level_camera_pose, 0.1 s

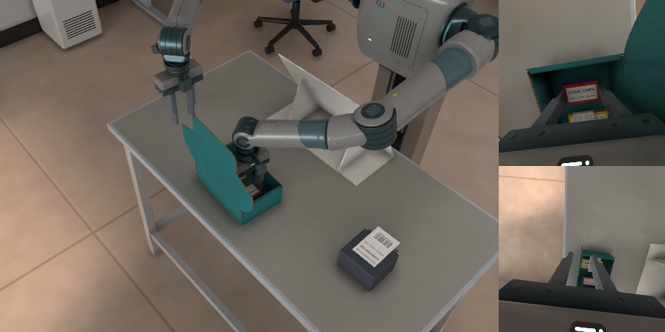R -188 1045 1133, 0 100 0, 80 0 60, 44. L 0 1254 1011, 0 100 0, -80 0 -60, 79. Base. Camera 1285, 0 75 67, 100 -1 0
R453761533500600500580500560044 L500814503500600500420500440079 B500500500

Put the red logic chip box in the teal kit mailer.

L500814503500600500420500440094
